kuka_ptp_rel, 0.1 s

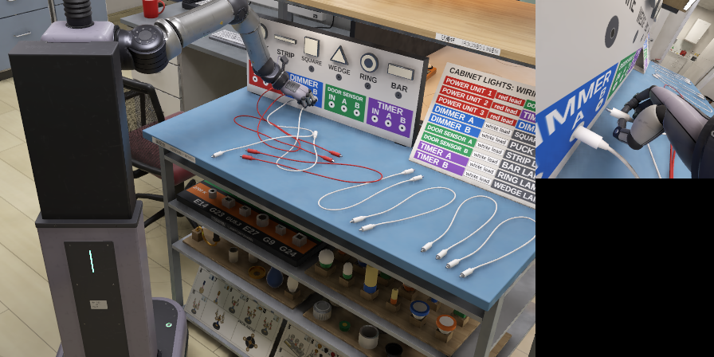R joints 117 48 -7 78 79 53 -4, 392 -613 901, 27 -42 -87, -68 -72 14, 2, tips 12 28 90, 16 46 91, 5 38 53, -9 36 46. Torso joints 837. Base. Camera -1522 -434 1796, 85 -2 -52, -2 -100 1

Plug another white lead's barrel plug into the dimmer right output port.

PTP_REL {A1 -0.57, A2 -0.11, A3 0.30, A4 -0.72, A5 0.05, A6 -0.14, A7 0.00}
GRIP(0.0)
